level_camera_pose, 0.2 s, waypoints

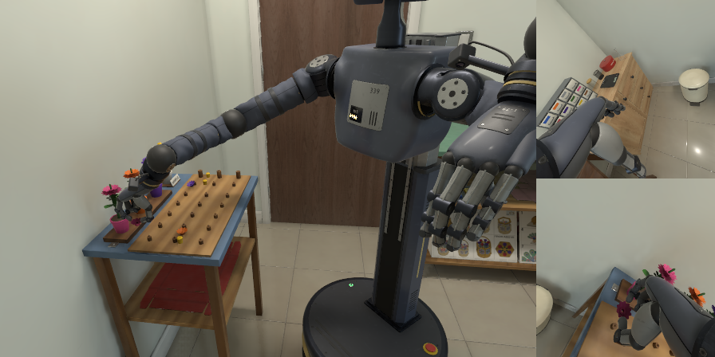R -396 504 820, -2 100 0, -97 -2 26, 17, tips 17 24 108, 17 67 108, 6 44 65, -10 42 57, -22 41 52. L 224 228 357, 0 100 0, 85 0 53, 96, tips 15 12 123, 21 -106 124, 4 -106 125, -13 -107 122, -28 -104 102. Base. Camera 588, -2 43 90, 100 5 0
R401626455498600500403498526017t500500500i500500500m500500500r500500500l500500500 L556557339500600500585500553096t500500500i500500500m500500500r500500500l500500500 B500500500

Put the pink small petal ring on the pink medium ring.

R400613456498600501403498523002t500503498i501495498l501499500
